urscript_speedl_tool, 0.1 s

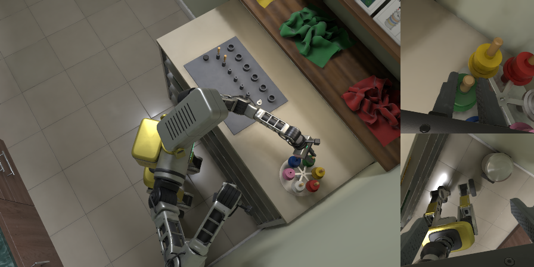R 98 1193 137, 0 100 0, -24 0 -97, 110. L 568 1530 400, 63 70 -35, -49 1 -87, 25. Base. Camera 1666, 1 95 32, 100 -1 0

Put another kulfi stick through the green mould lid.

speedl(in_tool([0.000, 0.000, 0.000, 0.00, 0.00, 0.00]), a=5) # right
rq_move(0) # right
speedl(in_tool([0.000, 0.000, 0.000, 0.00, 0.00, 0.00]), a=5) # left
rq_move(197) # left
set_base([0.000, 0.000, 0.00])
